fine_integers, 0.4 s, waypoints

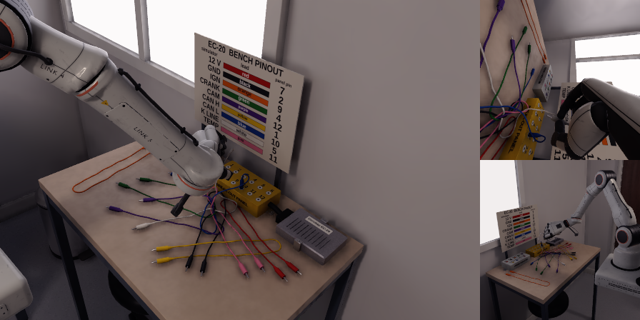R 710 -124 146, 76 -5 -64, 20 97 16, 0, tips 24 54 154, 27 78 157, 9 64 89, -14 61 79, -31 59 72. Base. Camera 54 -709 778, 64 52 -57, 66 -75 6
70968,-12377,14561,3138,22501,762,0,2411,5402,15445,2680,7794,15689,937,6384,8859,-1418,6149,7867,-3147,5933,7158,0,0,0

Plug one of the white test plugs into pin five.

81703,-17917,13033,1314,18831,-1114,0,2853,7892,13946,3072,5381,14058,935,6379,8866,-1524,6167,7809,-3081,5919,7170,2,0,0
